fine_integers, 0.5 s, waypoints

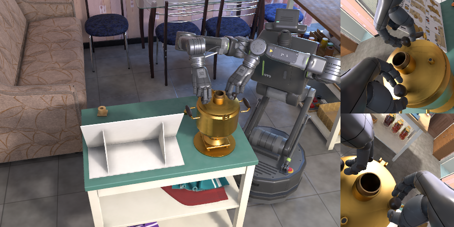R 615 -162 995, -1 -1 -100, 71 71 -1, 26, tips 15 27 124, 24 69 125, 6 68 125, -9 40 58, -22 40 53. L 520 -64 995, 0 0 -100, -97 26 0, 28, tips 16 -26 124, 24 -69 125, 5 -68 124, -10 -40 59, -22 -40 53. Base. Camera 1799 414 1975, -66 -41 -63, -53 84 0
61493,-16162,99461,-11968,-28962,137,2617,1526,2738,12417,2363,6867,12471,569,6843,12527,-907,3955,5817,-2161,3969,5297,52010,-6361,99519,19146,-24901,42,2794,1590,-2570,12418,2375,-6883,12487,540,-6846,12449,-978,-4045,5858,-2180,-4022,5321,0,0,0

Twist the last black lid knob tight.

61606,-16100,99407,3369,-31206,15,3034,1521,2479,12418,2362,6926,12520,568,6909,12525,-973,4032,6464,-2130,3965,5644,52071,-6356,99593,28702,-12730,113,3061,1542,-2419,12419,2376,-6992,12504,640,-6969,12556,-973,-4062,6456,-2155,-3921,5842,4,8,3
